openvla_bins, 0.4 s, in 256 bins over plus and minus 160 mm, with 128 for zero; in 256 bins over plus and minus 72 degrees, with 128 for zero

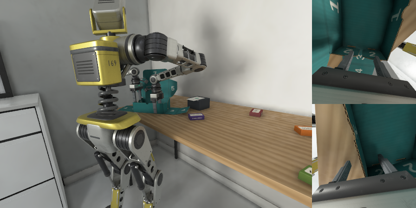R 12 36 1021, 8 96 28, 37 -28 89, 80. L -142 -38 1141, 6 96 26, -45 26 -85, 61. Base. Camera 326, -6 -97 -25

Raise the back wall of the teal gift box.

129 128 128 128 128 128 90 128 128 128 128 128 128 142 128 128 128
